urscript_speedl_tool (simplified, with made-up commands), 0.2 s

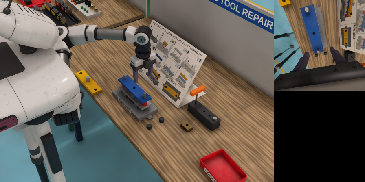R 22 938 1165, 0 100 0, 82 0 57, 70. Base. Camera 1140, 0 66 75, 100 1 0

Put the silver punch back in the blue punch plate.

speedl(in_tool([-0.214, 0.075, 0.013, 0.00, 0.00, 0.00]), a=5)
rq_move(93)
set_base([0.000, 0.000, 0.00])
